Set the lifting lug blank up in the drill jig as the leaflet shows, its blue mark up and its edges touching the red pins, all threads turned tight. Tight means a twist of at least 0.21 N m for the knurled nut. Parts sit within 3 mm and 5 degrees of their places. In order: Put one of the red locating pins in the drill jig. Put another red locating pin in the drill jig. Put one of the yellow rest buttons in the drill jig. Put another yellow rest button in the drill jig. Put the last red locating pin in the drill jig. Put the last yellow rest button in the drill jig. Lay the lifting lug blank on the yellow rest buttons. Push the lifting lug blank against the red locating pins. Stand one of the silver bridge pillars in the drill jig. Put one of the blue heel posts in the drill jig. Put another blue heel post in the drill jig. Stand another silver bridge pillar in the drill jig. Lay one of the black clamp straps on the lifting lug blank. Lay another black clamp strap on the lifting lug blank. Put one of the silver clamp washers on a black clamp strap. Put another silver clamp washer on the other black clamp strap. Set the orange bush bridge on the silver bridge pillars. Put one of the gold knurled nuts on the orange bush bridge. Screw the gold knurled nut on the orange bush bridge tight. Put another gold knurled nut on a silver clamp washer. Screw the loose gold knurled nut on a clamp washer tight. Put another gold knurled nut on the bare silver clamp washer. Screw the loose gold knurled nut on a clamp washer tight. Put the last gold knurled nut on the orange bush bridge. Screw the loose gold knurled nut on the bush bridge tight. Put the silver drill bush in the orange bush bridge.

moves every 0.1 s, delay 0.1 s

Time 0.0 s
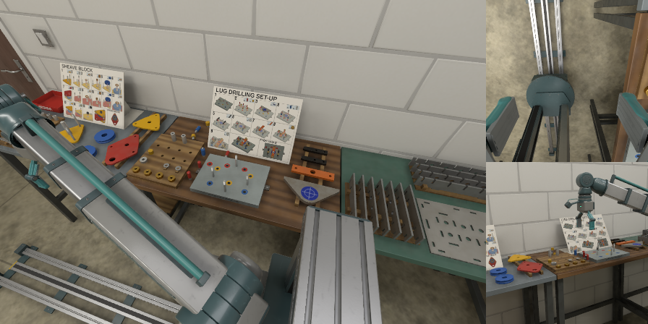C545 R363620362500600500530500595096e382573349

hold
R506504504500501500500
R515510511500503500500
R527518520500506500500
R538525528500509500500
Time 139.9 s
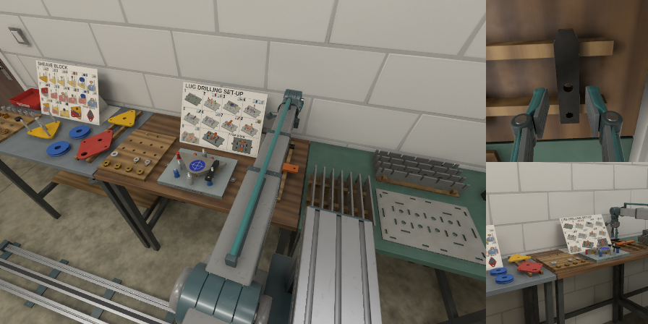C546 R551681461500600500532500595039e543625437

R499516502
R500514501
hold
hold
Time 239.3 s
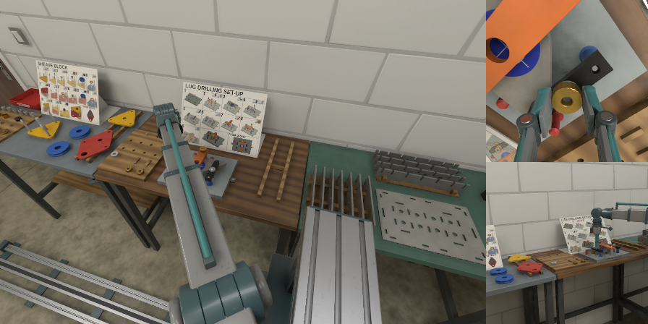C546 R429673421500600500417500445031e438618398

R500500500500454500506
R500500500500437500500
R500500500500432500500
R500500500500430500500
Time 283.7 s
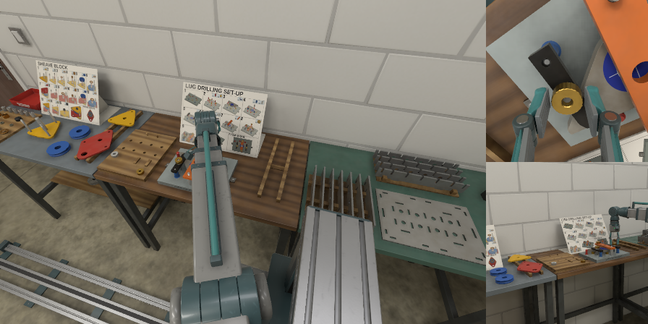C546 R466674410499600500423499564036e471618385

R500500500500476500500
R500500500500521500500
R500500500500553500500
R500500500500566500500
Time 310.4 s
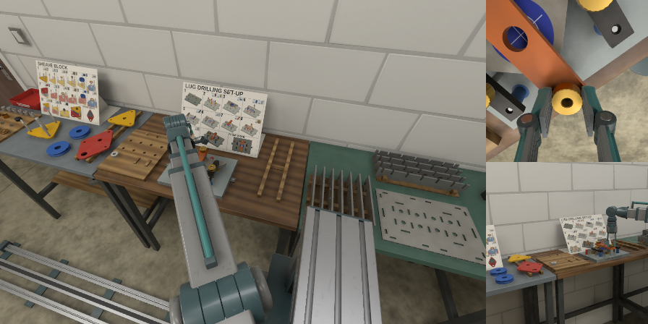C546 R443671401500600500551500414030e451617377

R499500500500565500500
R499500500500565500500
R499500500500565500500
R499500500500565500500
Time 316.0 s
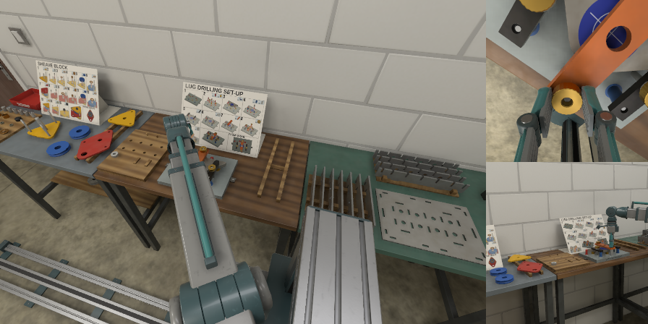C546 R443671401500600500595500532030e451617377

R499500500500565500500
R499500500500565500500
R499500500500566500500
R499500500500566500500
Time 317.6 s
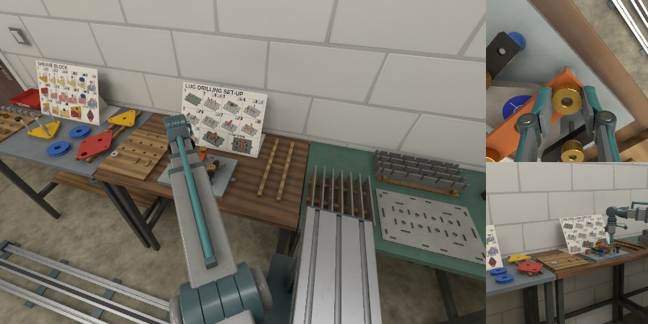C546 R443672401500600500415500448030e451617377

hold
R499500500500477500510
R499500500500453501506
R499500500500436501500
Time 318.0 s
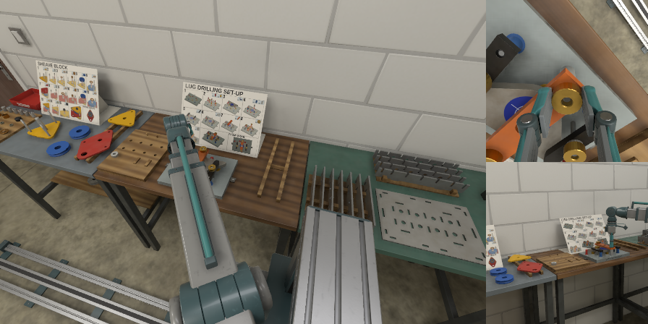C546 R443672401500600500417500444030e451617377

R500500500500431500500
R500500500500430500500
R500500500500430500500
R500500500500430500500
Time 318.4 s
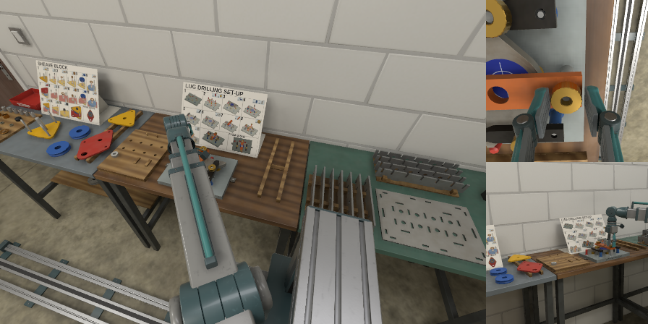C546 R443672401500600500492500400036e451617378

R500500500501431500500
R500500500501431500500
R500500500500431500500
R500500500500430500500
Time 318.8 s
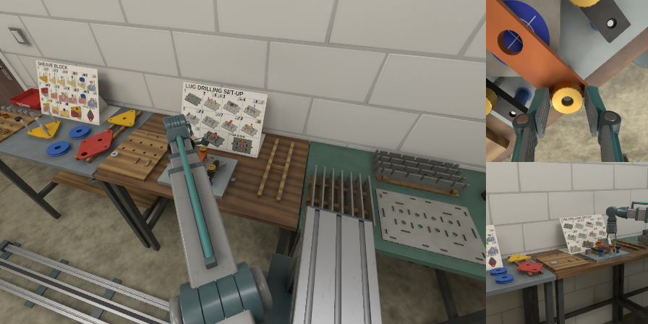C546 R443672401500600500560500420036e451617377

R500500500500430500500
R500500500500430500500
R500500500500430500500
R500500500500431500500
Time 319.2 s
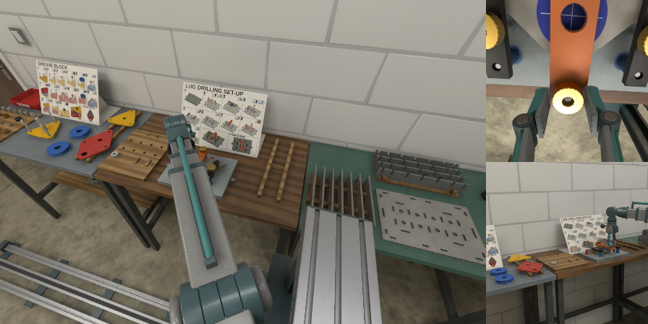C546 R443672401500600500600500502036e451617377

R500500500500431500500
R500500500500431500500
R500500500500430500500
R500500500500430500500
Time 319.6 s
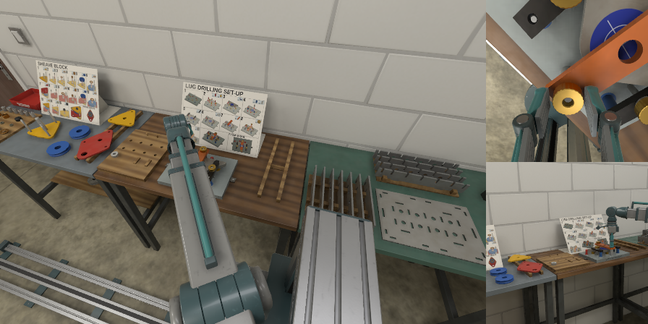C546 R443672401500600500574500568036e451617377

R500500500500430500500
R500500500500430500500
R500500500500430500500
R500500500500431500500
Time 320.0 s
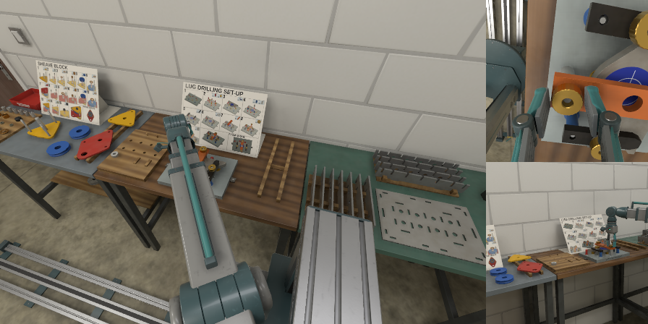C546 R443672401500600500499500600036e451617378

R500500500500431501500
R500500500500431501500
R500500500501430501500
R500500500501430500500
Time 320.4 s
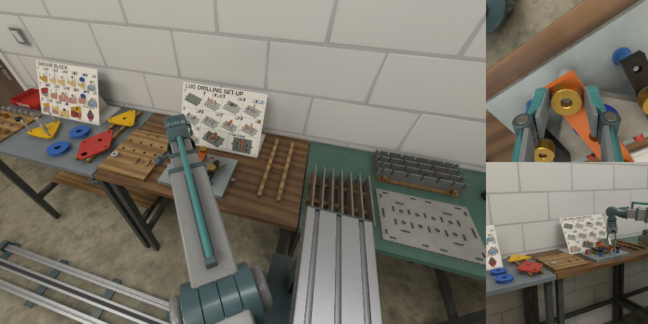C546 R443672401500600499425500566036e452617378

R500500500501438500487
R500500500500477500500
R500500500500521500500
R499500500500553500500
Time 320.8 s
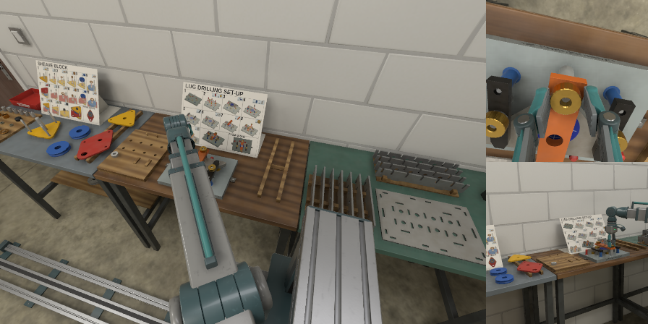C546 R443672401500600500400500504032e452617377

R499500500500566500500
R499500500500570500500
R499500500500571500490
R499500500499570500500
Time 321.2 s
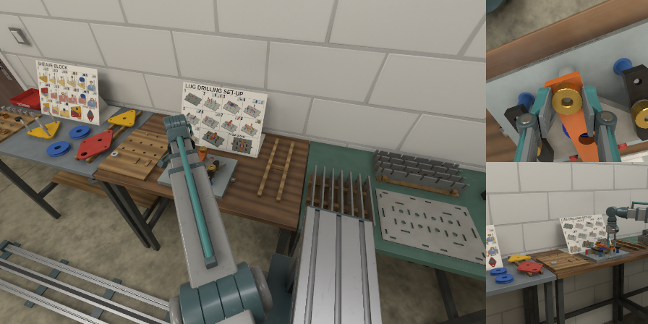C546 R443672401500600500425500566031e451617377

R499500500499570500500
R499500500499570500500
R499500500500570500500
R499500500500570500500
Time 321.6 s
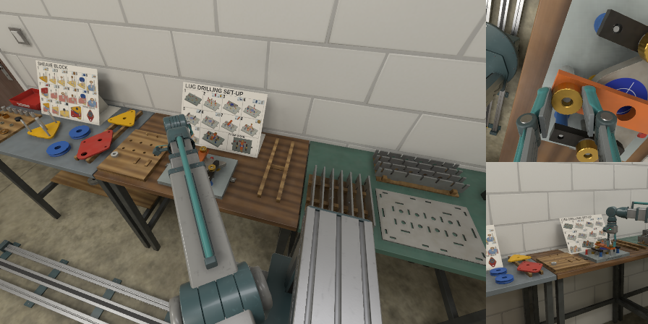C546 R443672401500600500499500600031e451617377

R499500500500571500500
R499500500500571500500
R499500500500571500500
R499500500500570500500
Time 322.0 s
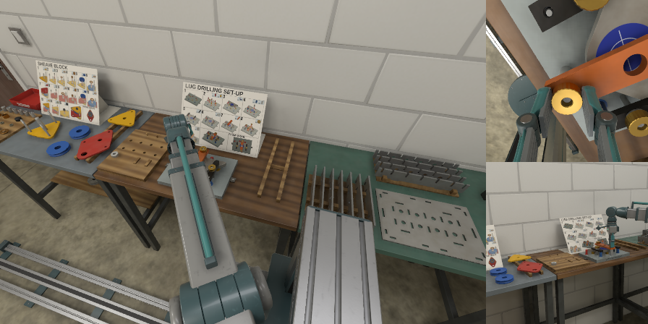C546 R443672401500600500574500568031e451617377

R499500500500570500500
R499500500500570500500
R499500500500570500500
R499500500500570500500
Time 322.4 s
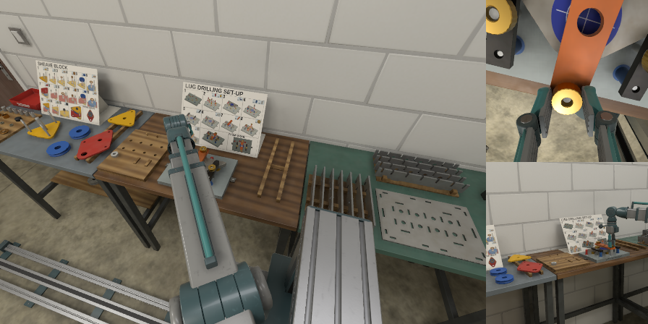C546 R443672401500600500598500481031e451617377

R499500500500570500500
R499500500500571500500
R499500500500571500500
R499500500500570500500
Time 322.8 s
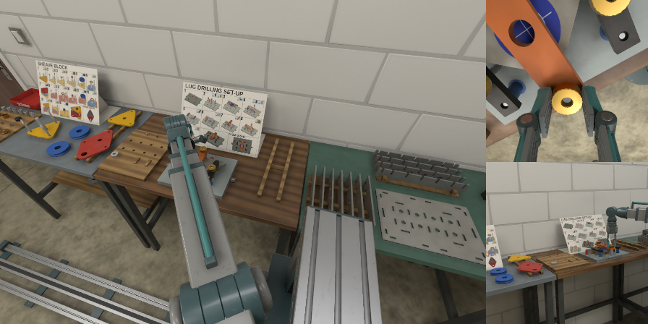C546 R443672401500600500560500420031e451617377

R499500500500570501500
R499500500500570501500
R499500500500571500500
R499500500500570500500
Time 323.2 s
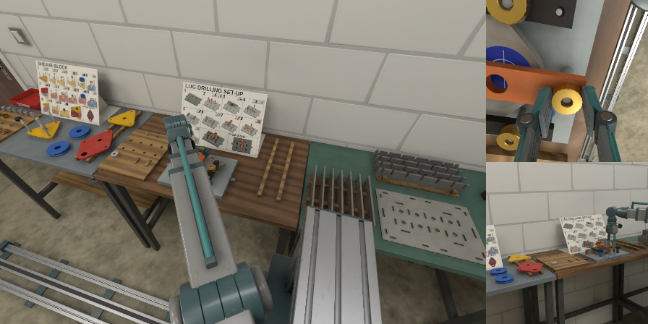C546 R443672401500600500481500402031e452617377

R499500500500567500500
R499500500500547500500
R499500500500525500500
hold
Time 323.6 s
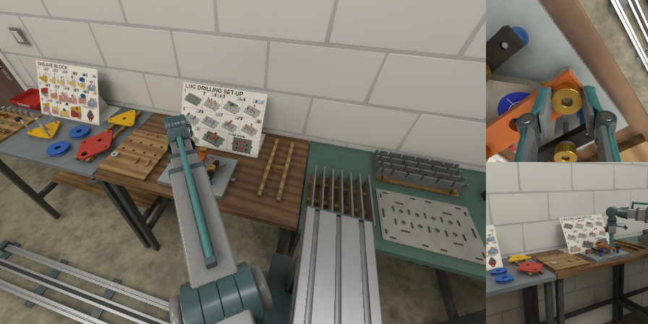C546 R443672401500600500419500442031e451617377

hold
hold
R499500500500480500510
R499500500500460501506
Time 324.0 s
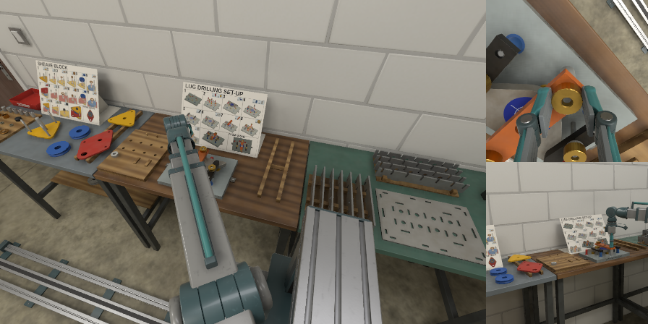C546 R443672401500600500414500448031e451617377

R499500500500444501500
R499500500500440500500
R500500500500439500500
R500500500500439500500
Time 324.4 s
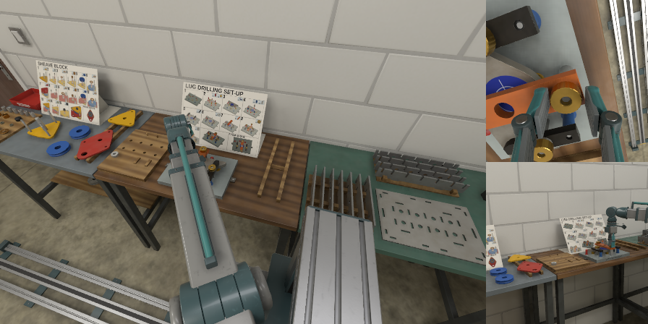C546 R443672401500600500463500407037e451617377

R500500500500439500500
R500500500500439500500
R500500500500440500500
R500500500500440500500
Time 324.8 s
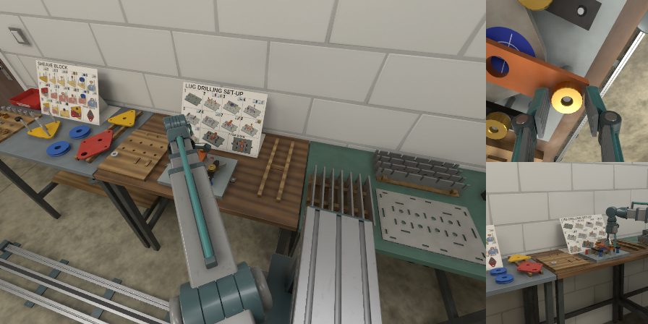C546 R443672401500600500534500406037e451617378

R500500500500440501500
R500500500500439501500
R500500500500439500500
R500500500501446500483
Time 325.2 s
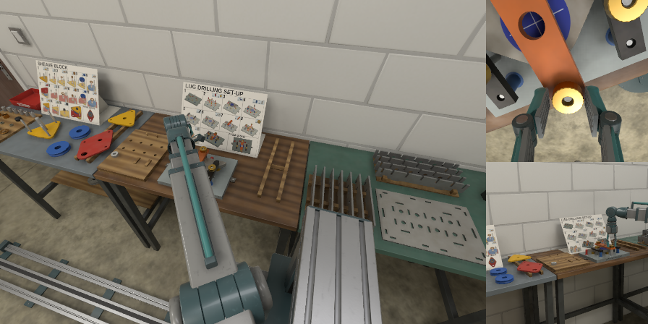C546 R443672401499600500583500444037e452617378

R500500500500482500500
R500500500500523500500
R500500500500552500500
R500500500500562500500
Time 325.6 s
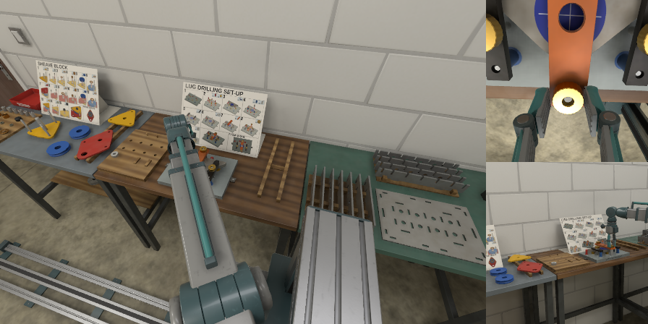C546 R443672401500600500596500472032e452617378

R499500500500556500500
R499500500500547500500
R499500500500540500500
R499500500500537500500
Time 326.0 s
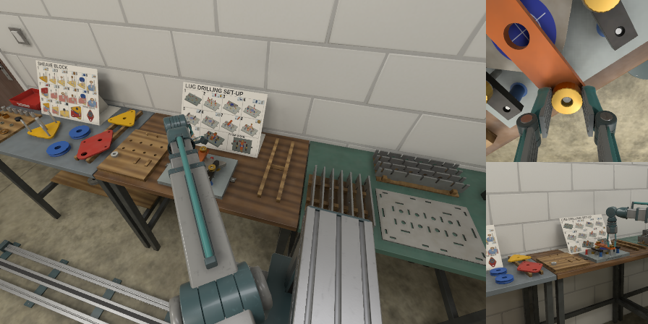C546 R443672401500600500558500418031e451617377

R499500500500536500500
R499500500500536500500
R499500500500536500500
R499500500500537500500
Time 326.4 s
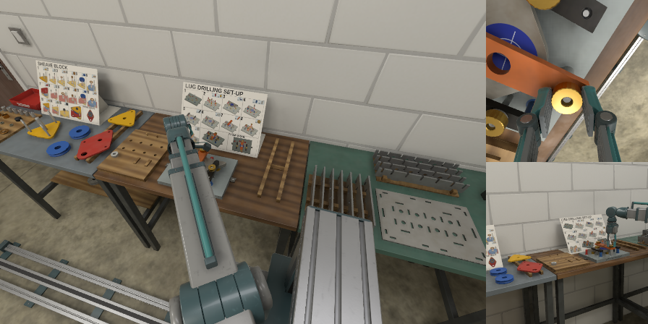C546 R443672401500600500517500401031e451617377

R499500500500537501500
R499500500500536501500
R499500500500536500500
R499500500500535500500
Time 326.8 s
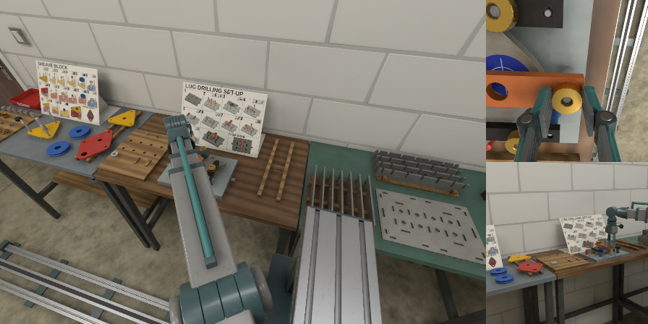C546 R443672401500600500474500403031e451617377

R500500500500529500500
R501500499500522500500
R501500499500516500500
R500500499500513500500
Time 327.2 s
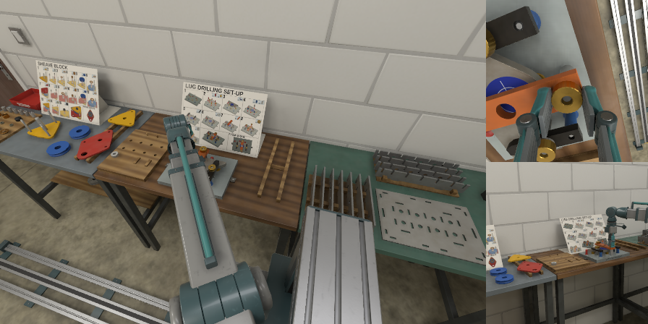C546 R443672401500600500442500419031e451617377

R500500500500512500500
R499500500499513500500
R500500500499520500500
R500500500500527500500
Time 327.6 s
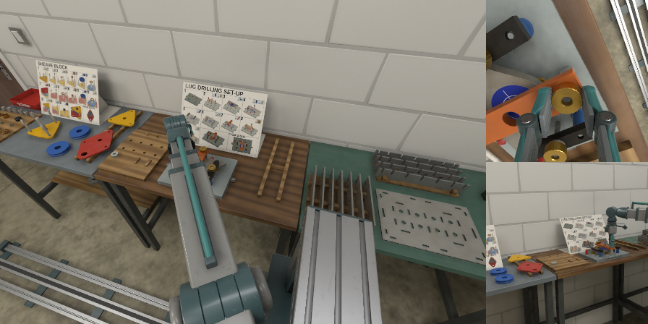C546 R443672401500600500429500430030e451617378

R500500500500496500500
hold
hold
hold
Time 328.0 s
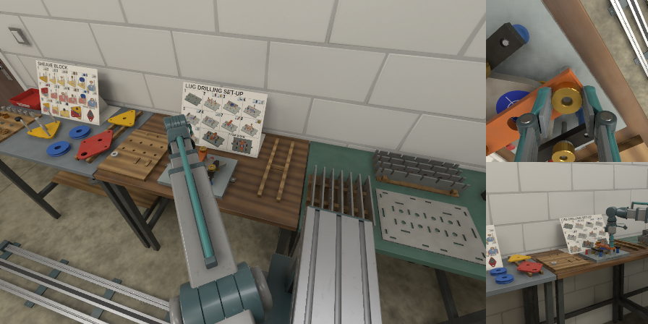C546 R443672401500600500426500432031e451617378

hold
R500500500500513500500
R500500500500524500500
R500500500500525500500
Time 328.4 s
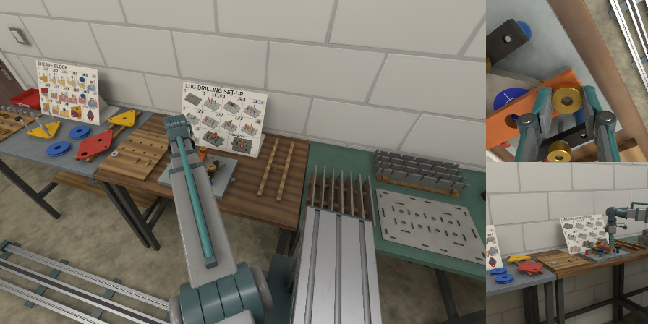C546 R443672401500600500426500432030e451617378

hold
hold
hold
hold
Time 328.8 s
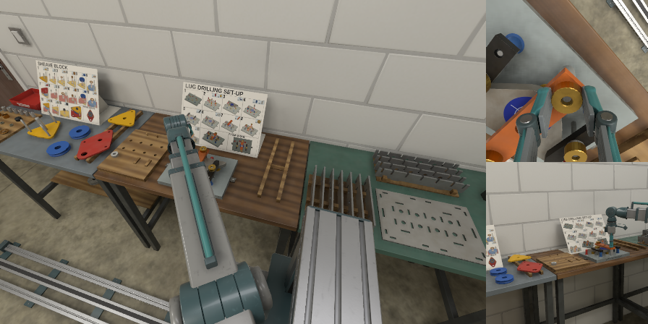C546 R443672401500600500414500449031e451617378

R500500500500501500510
R500500500500501500509
hold
hold
hold
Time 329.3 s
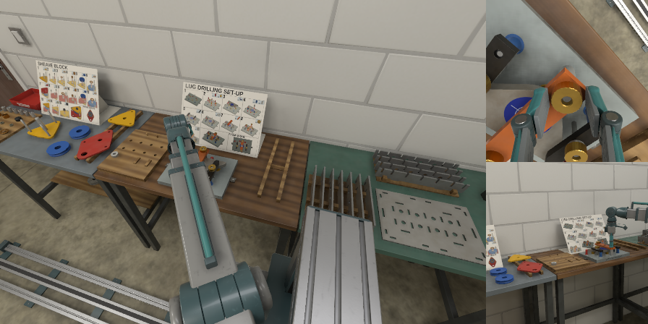C546 R443672401500600500413500450040e451617378

hold
R500498500
R499489501
R495480504500499500500
R481477515500497500500
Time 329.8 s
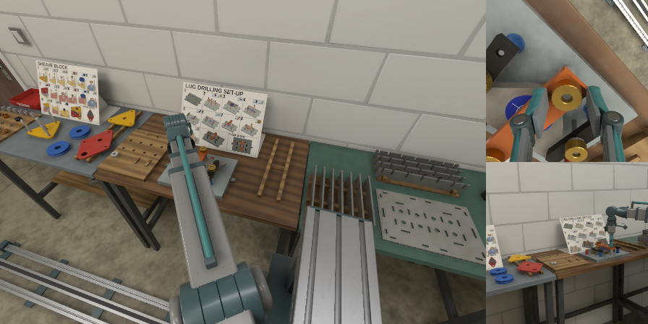C546 R443670401500600500413500450040e451616378

R466481528500495500500
R453491537500493500500
R447500541500492500500
R444506540500492500500
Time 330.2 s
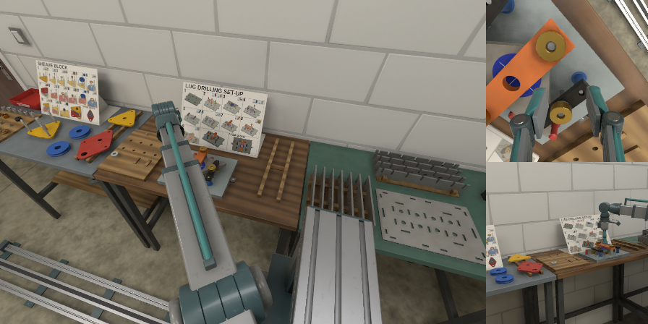C546 R431664411500600500417500445040e443611386

R442509538500491500508
R440510536500491500500
R440510534500490501500
R439510532501490501500
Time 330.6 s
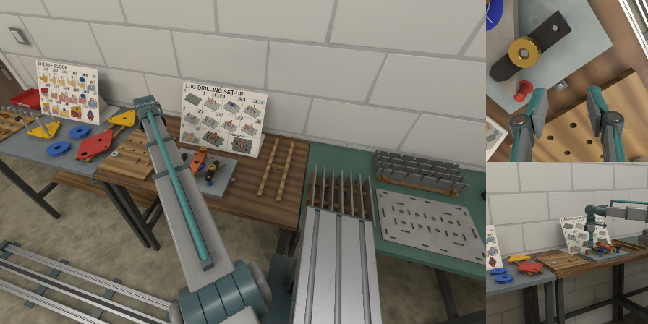C546 R411667424501600500423500436044e425612400

R437510529501490501500
R436510527501490500500
R435510525500490500500
R434510522500490500500
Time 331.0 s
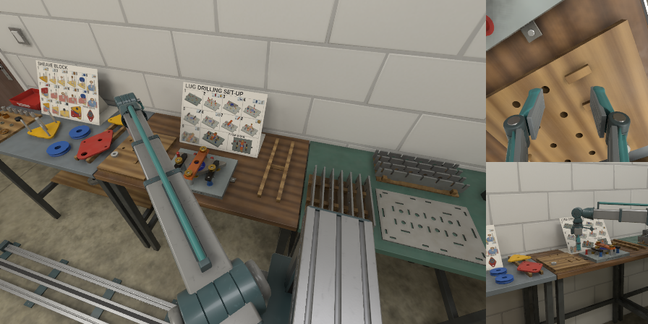C546 R389671434501600500432501427048e405615412

R434510520500490501500
R433510517500491501500
R433510515500492501500
R437512512500493500500
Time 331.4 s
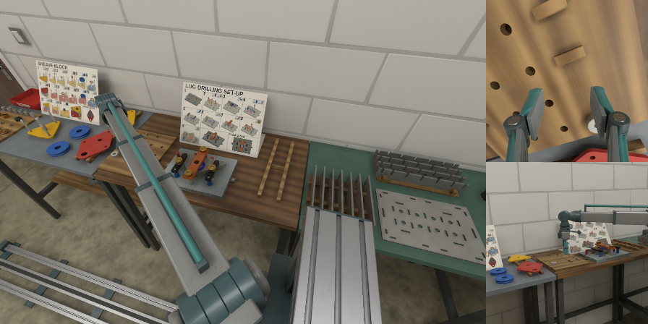C546 R366674441500600500440500420048e383618420

R443514509501494500500
R458515506501495500500
R472514504
R487509502
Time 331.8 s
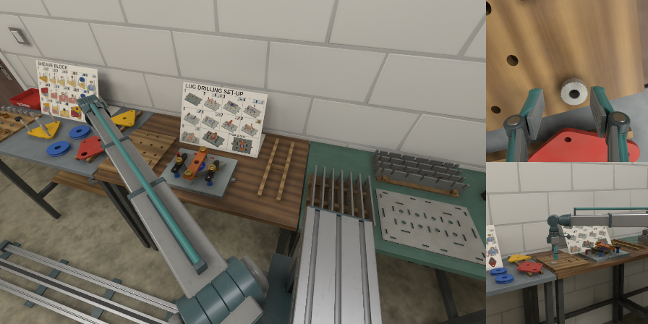C546 R348679444501600501446501416048e365622425

hold
hold
hold
hold
R499508499499499500500
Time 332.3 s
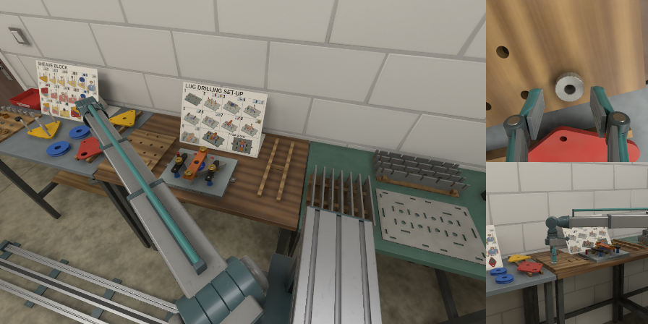C546 R345681445500600501447501415048e361624425

R498514497
R498517498499499501500
R499513498
R500507499
